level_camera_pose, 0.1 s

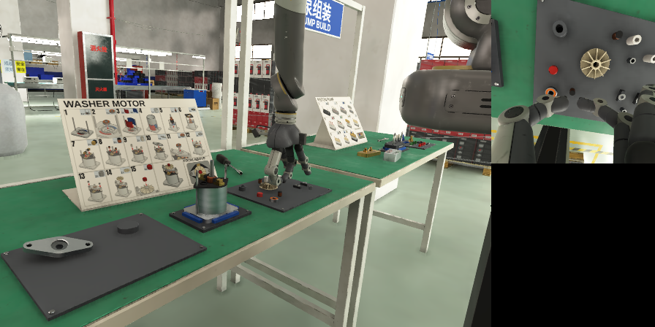R 117 285 932, 0 100 0, 55 0 84, 13, tips 0 -19 158, 30 121 160, 0 17 160, -30 125 157. Base. Camera 328, 1 24 97, 100 -5 0
R529571483500600500555500584013t500500500i500500500m500500500r500500500 B500500500

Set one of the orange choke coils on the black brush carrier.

R529572483500600500555500583013i500504496
